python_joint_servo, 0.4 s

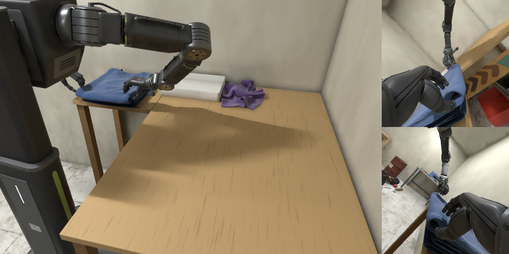R joints 75 59 -123 105 8 33 41, 370 -118 79, 3 56 -83, 4 83 56, 35, tips 13 15 104, 17 63 105, 3 64 105, -10 64 102, -23 65 91. L joints 69 69 -120 112 14 28 33, 353 147 79, 12 -55 -83, -18 81 -56, 35, tips 12 -15 104, 17 -63 105, 4 -63 105, -11 -64 102, -23 -65 92. Torso joints 776. Base. Camera -588 -723 612, 80 27 -54, 32 -95 0
right.servo_j([1.302, 1.032, -2.154, 1.834, 0.144, 0.581, 0.721])
right.gripper.move(0.035)
right.move_thumb(0.013, 0.015, 0.104)
right.move_index(0.017, 0.063, 0.105)
right.move_middle(0.003, 0.064, 0.105)
right.move_ring(-0.010, 0.064, 0.102)
right.move_little(-0.023, 0.065, 0.091)
left.servo_j([1.210, 1.199, -2.102, 1.947, 0.245, 0.490, 0.584])
left.gripper.move(0.035)
left.move_thumb(0.012, -0.015, 0.104)
left.move_index(0.017, -0.063, 0.105)
left.move_middle(0.004, -0.063, 0.105)
left.move_ring(-0.011, -0.064, 0.102)
left.move_little(-0.023, -0.065, 0.092)
torso.move(0.776)
base.move(0.000, 0.000, 0.000)

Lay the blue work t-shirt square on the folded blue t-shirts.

right.servo_j([1.337, 1.040, -2.164, 1.852, 0.136, 0.565, 0.750])
right.gripper.move(0.036)
left.servo_j([1.251, 1.211, -2.117, 1.968, 0.228, 0.471, 0.626])
left.move_index(0.017, -0.062, 0.105)
left.move_middle(0.003, -0.062, 0.105)
